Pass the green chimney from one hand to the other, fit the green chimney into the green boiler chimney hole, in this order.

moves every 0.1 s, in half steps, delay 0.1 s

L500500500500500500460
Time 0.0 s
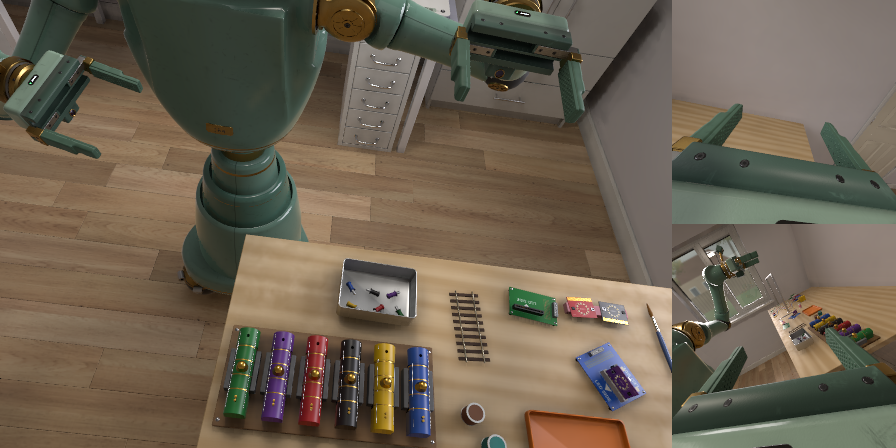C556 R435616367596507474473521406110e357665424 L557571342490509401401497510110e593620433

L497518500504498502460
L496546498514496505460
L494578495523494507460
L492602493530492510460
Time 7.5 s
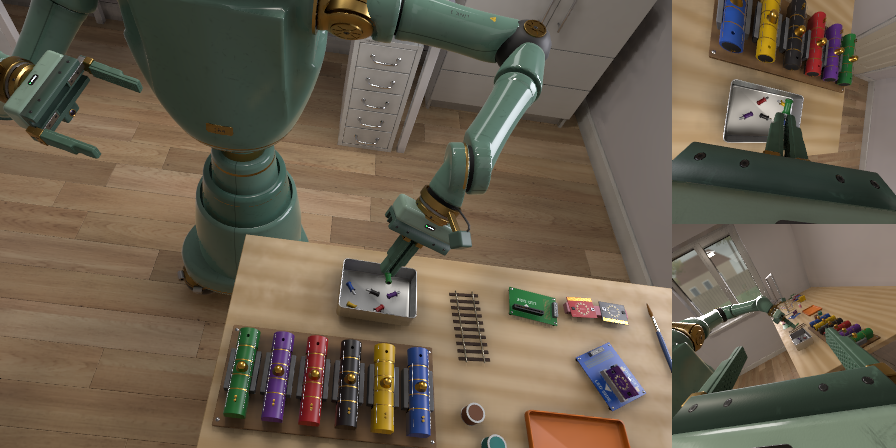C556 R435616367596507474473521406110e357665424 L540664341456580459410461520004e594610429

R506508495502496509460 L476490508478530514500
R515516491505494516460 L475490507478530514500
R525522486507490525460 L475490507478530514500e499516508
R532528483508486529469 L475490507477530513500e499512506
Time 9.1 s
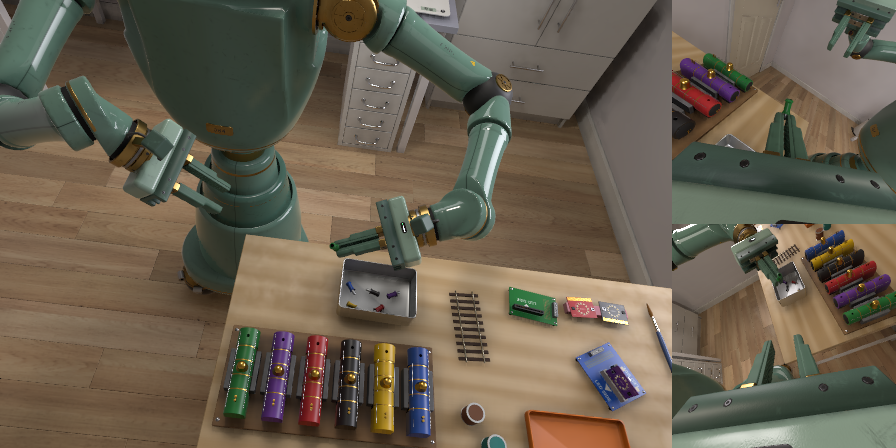C556 R477640352573568496480516403028e383638384 L517658346407533487480481596004e586636422

R604520490486518485500 L466498506478532507500
R599524491487516483500 L468500504479530509500
R578526493490512487500e560538519 L474500505485524507500
R551524494 L481498505488518504500
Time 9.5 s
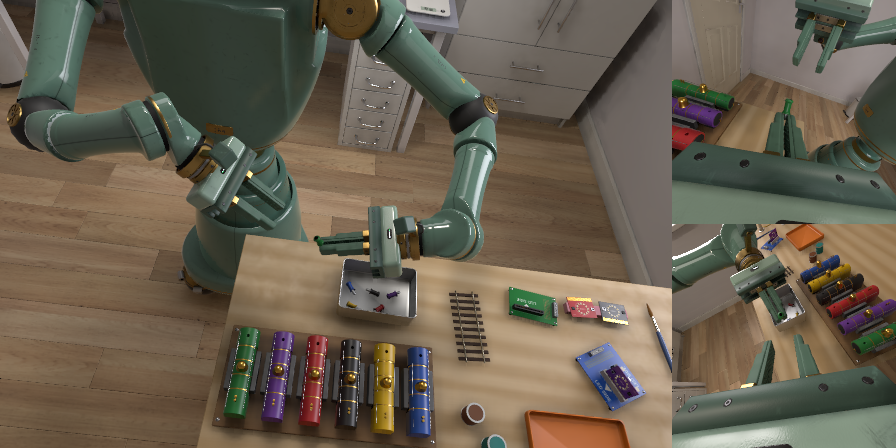C556 R498646349577561482470509405028e397644386 L511658347404527503502496600004e581642415

R528516496 L490498503493510501500
R514508499 L494500502496504501500
hold
hold
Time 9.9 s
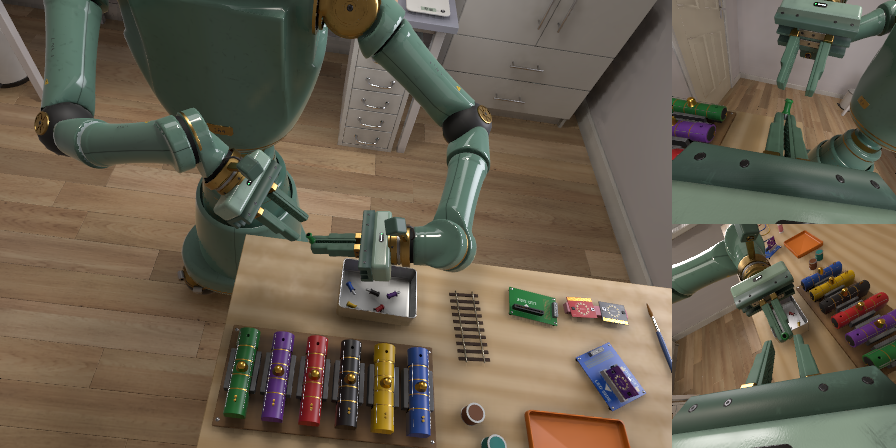C556 R503649348578560480469509405028e401645387 L508658347404526508509501600004e580643413

L500498500
hold
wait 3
L498500501500502500500
hold
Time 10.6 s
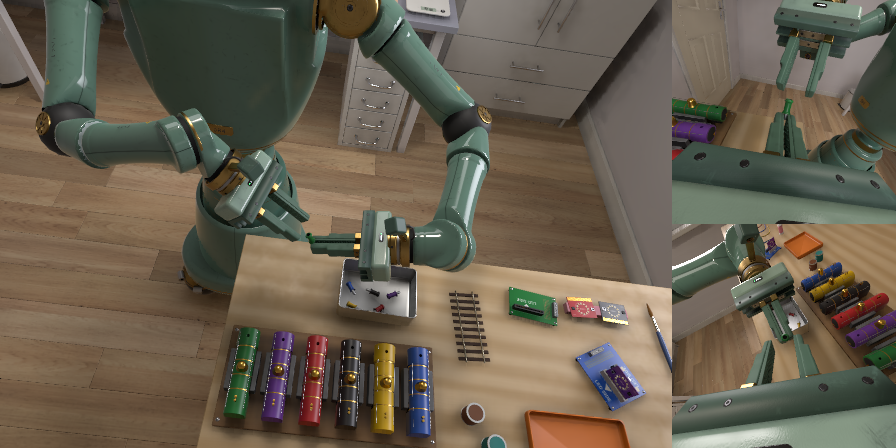C556 R503649348578559480469509405028e401645387 L508658347404526509509501600004e579643413

hold
hold
R506504498500500500492
R514508495
R519510495
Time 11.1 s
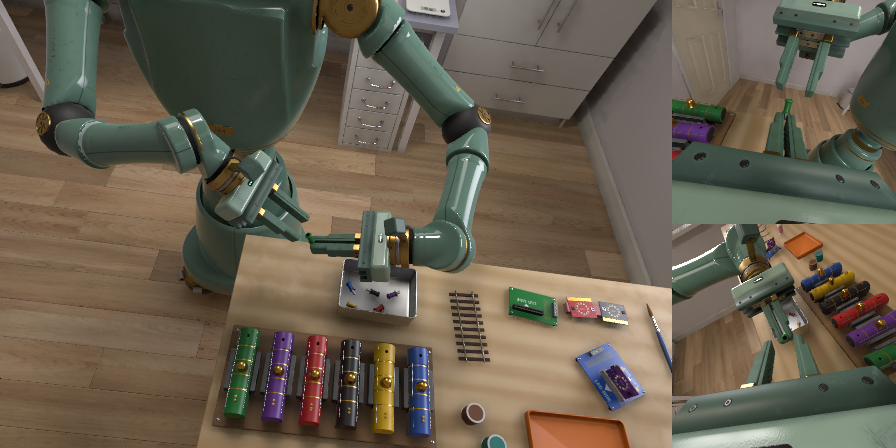C556 R504650348578559480469509405020e402646387 L508658347404526509509501600004e579643413

R518510497
R513508497
R508506497 L500498500
hold
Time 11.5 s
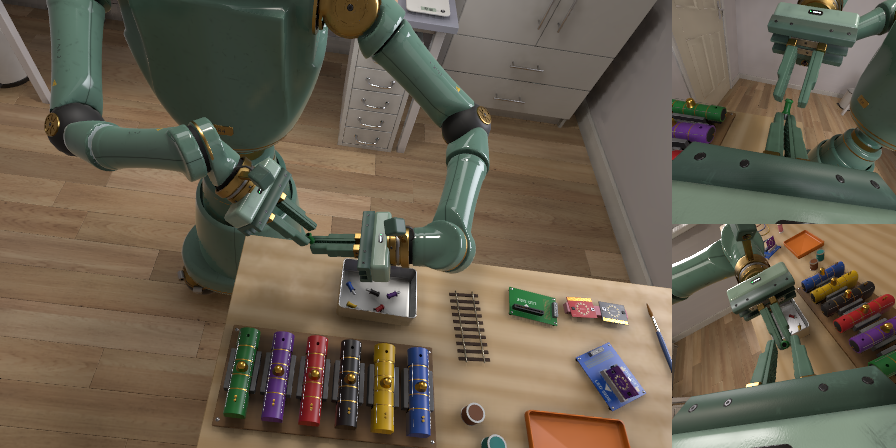C556 R508652347578559480469509405020e405646388 L508658347404526509509501600004e579643413

hold
R500498503500500500480
hold
hold
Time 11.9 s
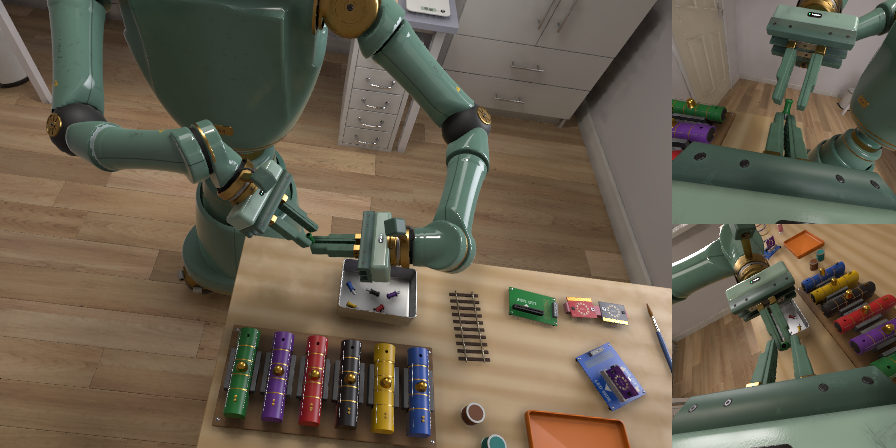C556 R508652347578559480469509405011e405646388 L508658347404526509510501600003e579643413

hold
hold
hold
L500500500500498500526
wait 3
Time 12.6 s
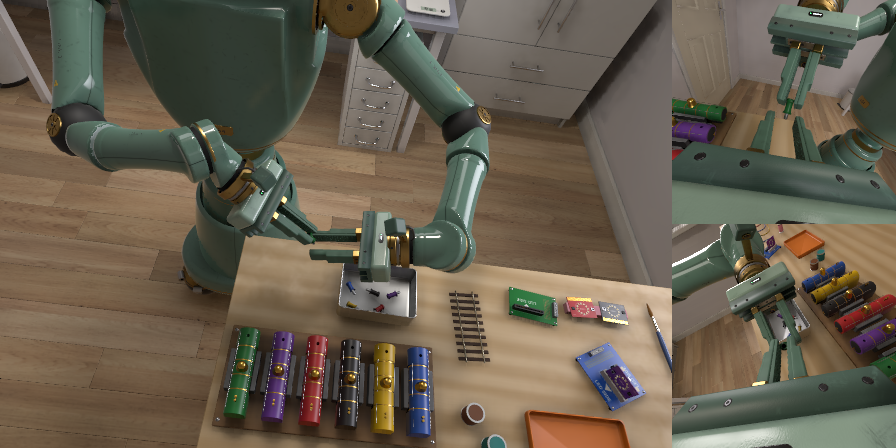C556 R508652347578559480469509405011e405646388 L509658347404526508509501600029e579643413

L501502502
L508510501
R500500500 L511514501
L508510501
L503504500
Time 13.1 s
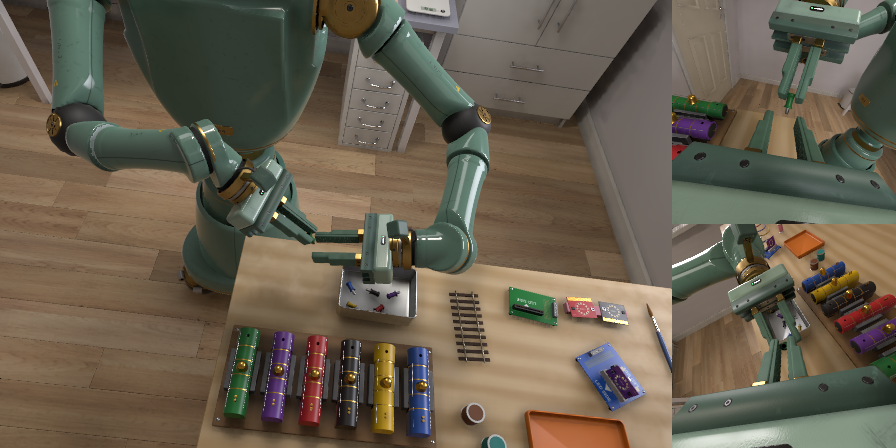C556 R508652347578559480469509405011e405646388 L510660347404526508509501600029e579643413

hold
hold
hold
R492500496497506502500 L529512498
R483500491494512505500e482492493 L556514494500500497500
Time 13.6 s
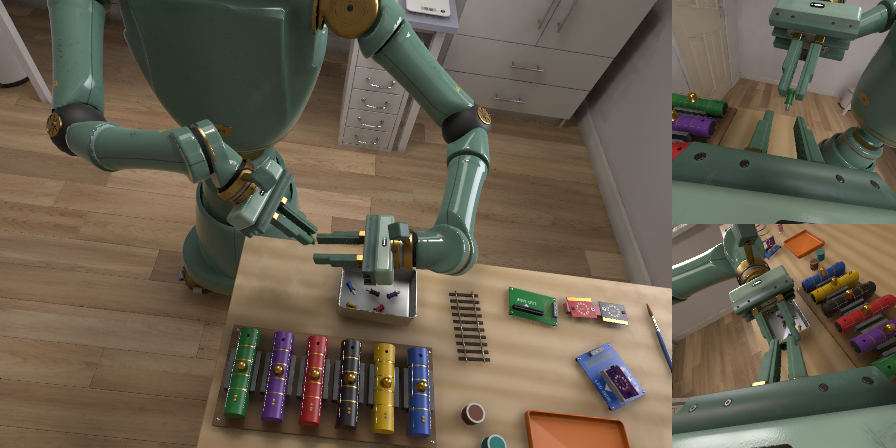C556 R508652347578559480468509406011e404646388 L511661347404526508509501600029e580642413

R472500484492520509500e472482486 L551474488498498491500
R462502477489528511500e468472482 L529424482495494484500
R452504474488534514500e467466480 L511394481495492481500
R447504470491534515500e468458479 L505392484497492480500
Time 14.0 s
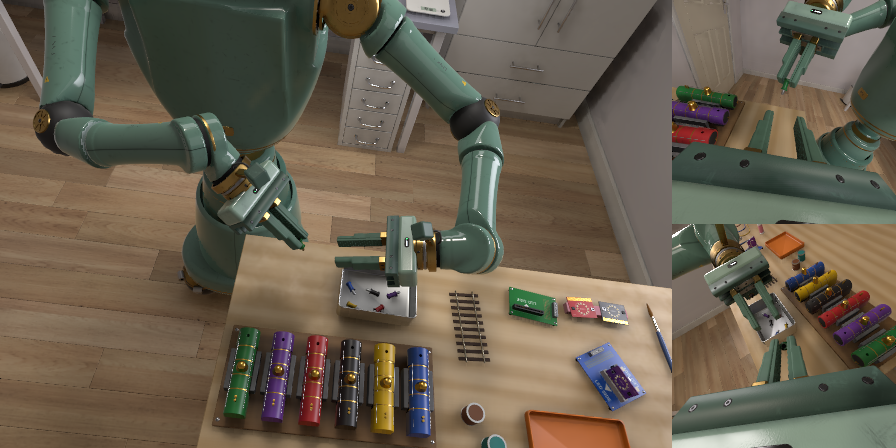C556 R501653342569563463453500412011e398641384 L520653344406533505506502600029e584634412

R444506467497534515500e469448476 L503412485498492484500
R440510465501534514500e470440475 L503436488497494490500
R435514465509534515500e474434477 L501464494
R432518464517530515500e477432480 L499486498499500498500
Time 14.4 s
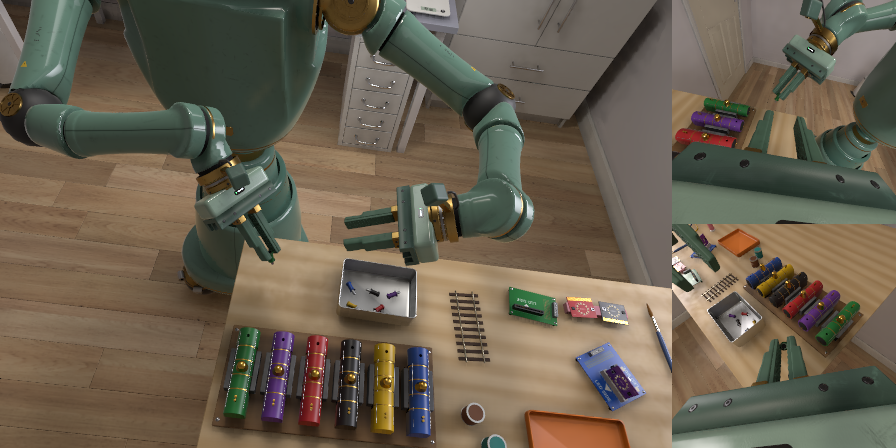C556 R489654336551568447433492426011e392629380 L520636341410543500502504600029e585628410

R435522465525524516500e482434483 L500498500
R441524470531516514500e487442487
R457516477527508509500e492460493
R472510486521504507500e500480497
